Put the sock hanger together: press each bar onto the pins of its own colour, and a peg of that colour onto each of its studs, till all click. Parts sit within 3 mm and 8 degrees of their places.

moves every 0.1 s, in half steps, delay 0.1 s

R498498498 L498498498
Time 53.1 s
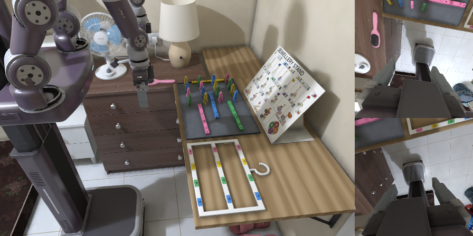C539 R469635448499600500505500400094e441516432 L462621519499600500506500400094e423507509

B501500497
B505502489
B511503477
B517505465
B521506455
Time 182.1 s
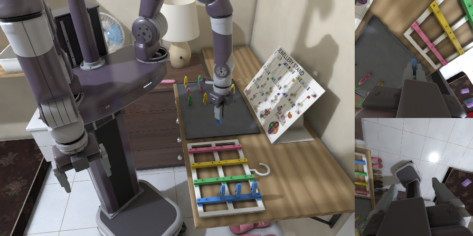C539 R442635355500600500411500454094e433510371 L543667450500600501422501437011e525543454

L485508381498536500500
L481506381498534498500
L476506385496532501500
L472506387496530501500
L466506386498530500500
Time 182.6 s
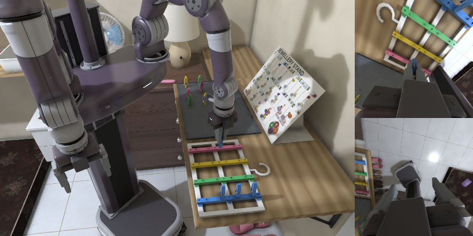C539 R442635354500600500411500454094e433510371 L540669423500600501408501461011e521547439

L462506389498528500500
L458506390498526500500
L456506390498524500500
L457506392498520500500
L458506400496516501500
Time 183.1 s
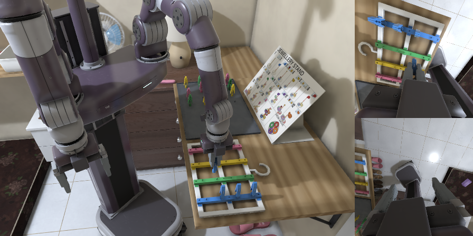C539 R441635354500600500411500454094e433510371 L531671394501600501401501484011e511553423

L466504421496510501500
L477504443
L488502472
hold
hold
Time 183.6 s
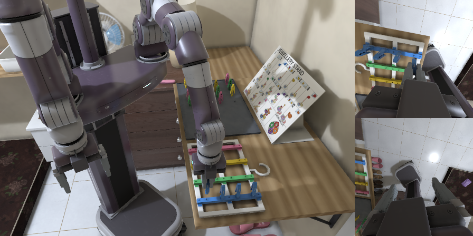C539 R441635354500600500411500454094e433510371 L523672376500600500400500492011e506559414

hold
hold
hold
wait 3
L499498506
hold
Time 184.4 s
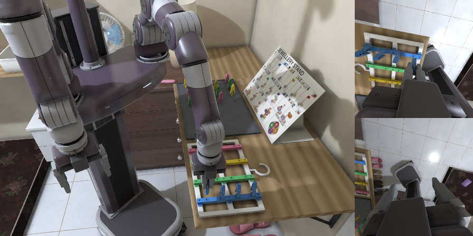C539 R441635354500600500411500454094e433510371 L523672376500600499400500492011e506559414

L501498504
hold
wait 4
L498520502
L498540502
L499542504
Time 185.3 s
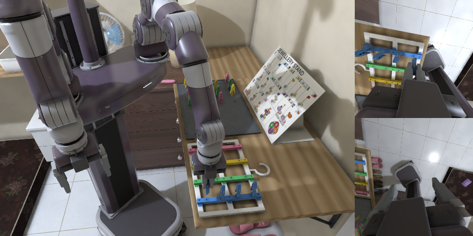C539 R441635354500600500411500454094e433510371 L523675376500600500400500492011e506563413

L498528502500500500500
L499522504
L500520502
L499522504
L499526504
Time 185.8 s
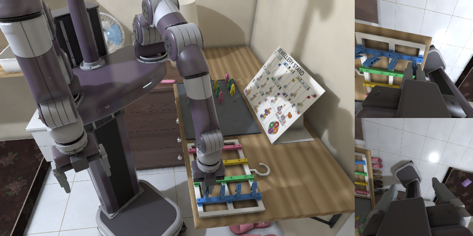C539 R441635355500600500411500454094e433510371 L524681376500600500400500492011e506567412

hold
hold
L499508504
L499502504
L499500504
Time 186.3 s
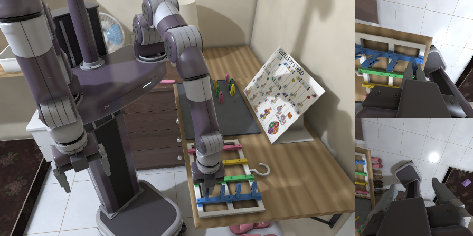C539 R441635354500600500411500454094e433510371 L524682376500600500400500492011e506568412

hold
hold
L499500504500500500519
hold
hold
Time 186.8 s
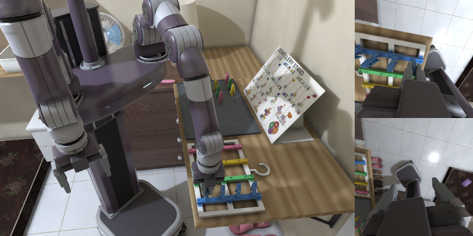C539 R441635354500600500411500454094e433510371 L523682376500600500400500492030e506568412

hold
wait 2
L500492502
L500472502
L502452508
L510450541500496500500
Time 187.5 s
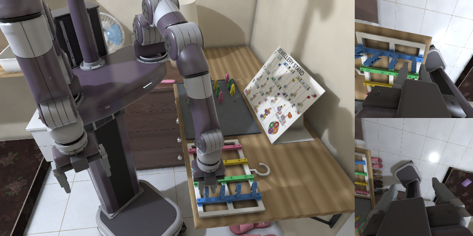C539 R441635354500600500411500454094e433510371 L524677377500600500400500492030e506563413

L520462580500490500500
L528478603500484500500
L532490614500480500500
L533498616500476500500
L530500614502474500500
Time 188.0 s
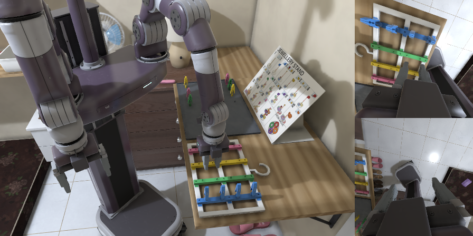C539 R441635355500600500411500454094e433510371 L530672401500600498403500477030e513552426

L531502616502472500500
L531502616502470500500
L531500616502470500500
L533500616502468500500
L533502616502466500500
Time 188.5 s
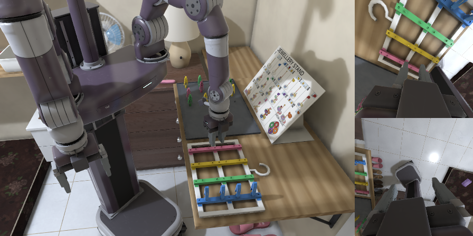C539 R441635355500600500411500454094e433510371 L538672430500600499412500452030e523548442

L531502616502466500500
L533500616502466500500
L531500618502466500500
Re500500498 L531500616502466500500e521504590
L531500616500464500500e517504588
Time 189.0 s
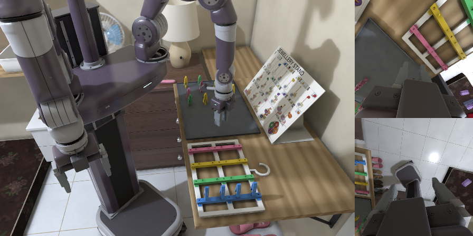C539 R442635355500600500411500454094e433510371 L546673459500600500430500428030e532547463

L533500618500462500500e516504591
L533500618502464500500e513506587
Re498502500 L531502618502466500500e508510584
L529500617502466500500
L531500618502464500500
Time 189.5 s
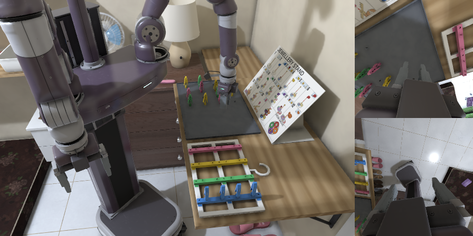C539 R442635355500600500411500454094e433510371 L554673486500600499453499412030e534549481

L531500616504466499500
L531500616504466499500
L531500616502468500500
L528500615502470500500
L531500618502472500500
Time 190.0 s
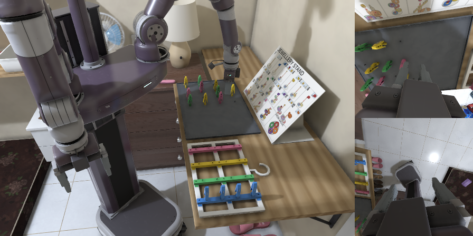C539 R442635355500600500411500454094e433510371 L562673518500600499484499401030e535554504

L531500616502472500500
L530500614502474500500
L530502612502476500500
L526508605502480500500
L520514582502486500500
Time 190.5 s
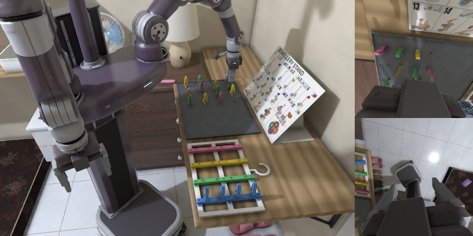C539 R442635355500600500411500454094e433510371 L570674544500600499504499400030e535561516

L512518551502492500500
L505512526
L502504508
hold
hold
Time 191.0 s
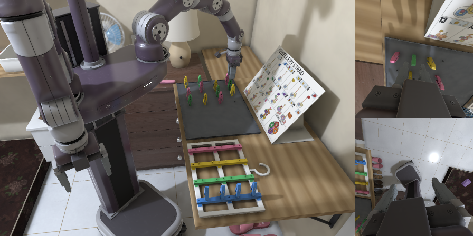C539 R442635355500600500411500454094e433510371 L572677554500600500509500400030e535570522

hold
hold
hold
L497498496
hold
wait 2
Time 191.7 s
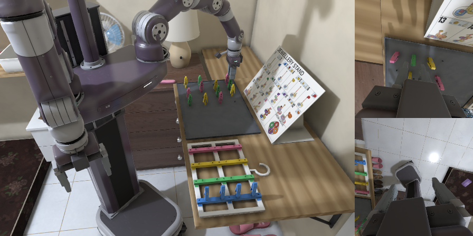C539 R442635355500600500411500454094e433510371 L572677553500600500509500400030e535570522

L498510500500496500500
L496522501500492500500
L496534501500490500500
L496538501500492500500
L498530500
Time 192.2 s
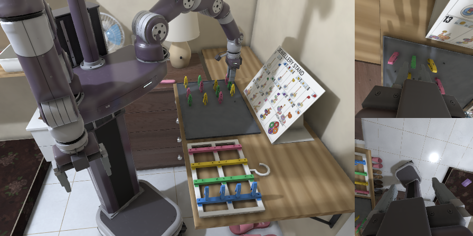C539 R442635355500600500411500454094e433510371 L572683554500600500514500401030e536576523

L498520498
L498510498
hold
hold
hold
hold
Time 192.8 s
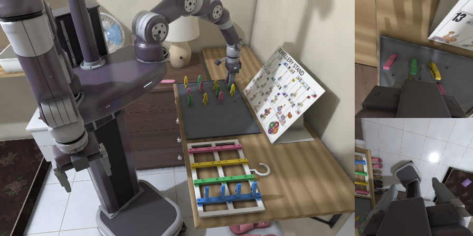C539 R442635355500600500411500454094e433510371 L572687554500600500515500401030e536579523

L498498498502500500470
hold
L498498498500500500500
hold
hold
hold
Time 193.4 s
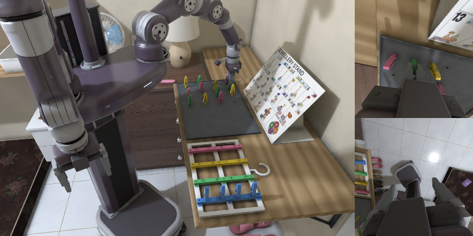C539 R442635355500600500411500454094e433510371 L572687554500600500515500401011e536579523

hold
hold
L498496498
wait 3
L498480498
L498460498
L497438494
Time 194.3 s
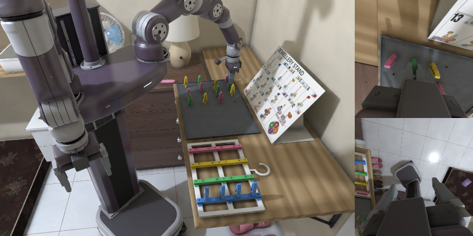C539 R442635355500600500411500454094e433510371 L572683554500600500515500401011e535575523

L498424488
L496412470500506500500
L496412448500512500500
L493436422498520502500
L493466402498526502500
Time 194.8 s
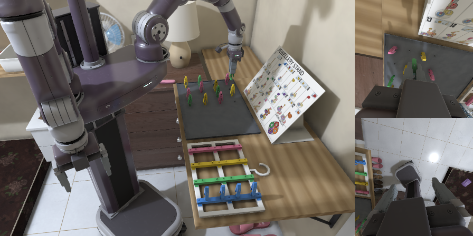C539 R441635355500600500411500454094e433510371 L571664544500600501507501400011e534555515

L491488392498530500500
L492500387498532500500
L490506386498536500500
L490508388498538500500
L491508390498538500500
